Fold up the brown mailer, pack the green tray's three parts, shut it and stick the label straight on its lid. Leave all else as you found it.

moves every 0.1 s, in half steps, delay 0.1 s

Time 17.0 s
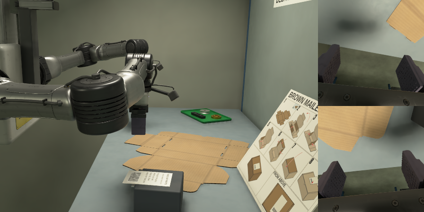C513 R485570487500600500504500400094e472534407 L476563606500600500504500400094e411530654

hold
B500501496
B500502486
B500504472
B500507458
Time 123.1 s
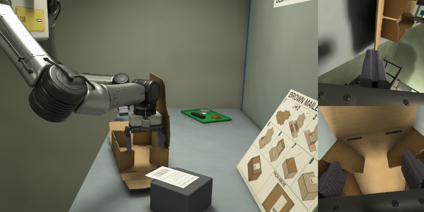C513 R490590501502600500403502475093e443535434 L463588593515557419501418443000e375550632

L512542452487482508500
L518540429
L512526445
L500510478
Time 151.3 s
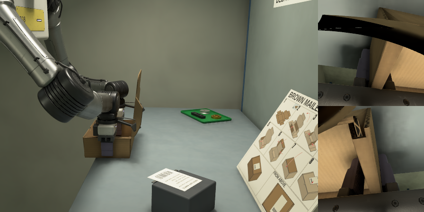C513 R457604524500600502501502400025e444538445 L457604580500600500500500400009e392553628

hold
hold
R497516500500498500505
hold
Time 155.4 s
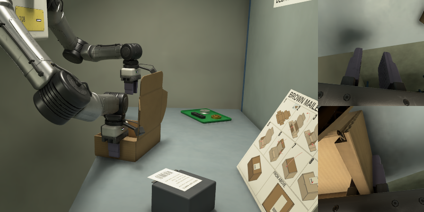C513 R464604521500600500462500407009e443539444 L471568618500600500462500408030e400525658

hold
hold
hold
hold
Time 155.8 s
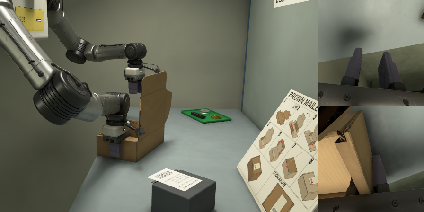C513 R465604521500600501460501408015e443539444 L473568619500600500459500409030e402525658

hold
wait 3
L500500500
L503500500
hold
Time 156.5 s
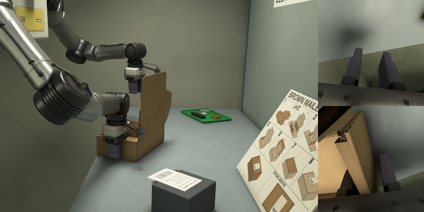C513 R465604521500600501460501408030e442539444 L473568619500600500459500409030e402525658

hold
L500500500
hold
R498508496
R498478496
R498438496e509486487
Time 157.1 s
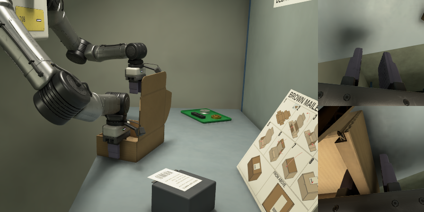C513 R465604520500600500460501408030e442539444 L474568619500600500459500409030e402525658

R498406496e517478480
R496402492e519474477
R481416472
R461436448
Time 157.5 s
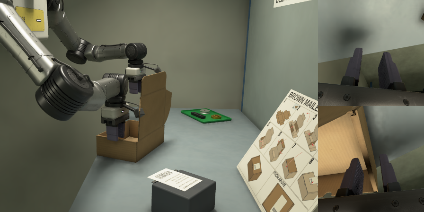C513 R464586519500600501459501409030e445535440 L474568619500600500459500409030e402526658

R448454432
R442462426
R442466423499500502500
R442470426
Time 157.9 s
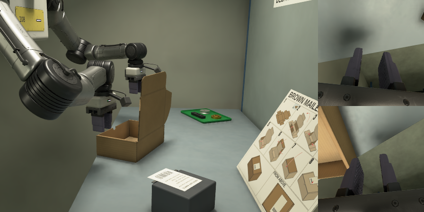C513 R453576505501600501459501409030e442531426 L474568619500600500459500409030e402525658

R459480447
hold
R497498498
hold
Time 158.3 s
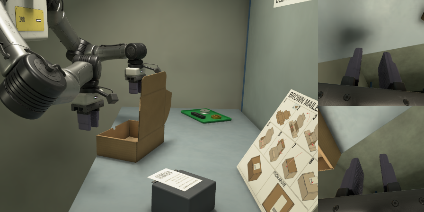C513 R447573497500600500459500409030e437528415 L474568619500600500459500409030e402525658

R500500500
B500494507
B501483521
B501469539
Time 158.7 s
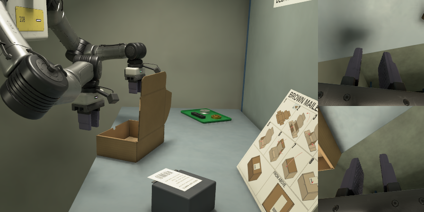C513 R447573497500600500460500408030e437528415 L473567619500600500461500408030e402525657

B501457554
B500449565
B497446569
B494447568
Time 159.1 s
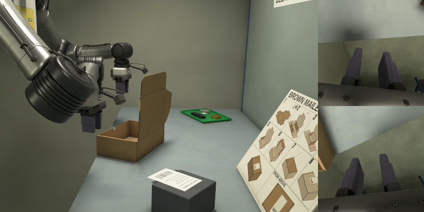C513 R451573490500600500476500403030e452528409 L457568615500600500476500403030e383525644

B493453561
B493463549
B494477532
B497491514
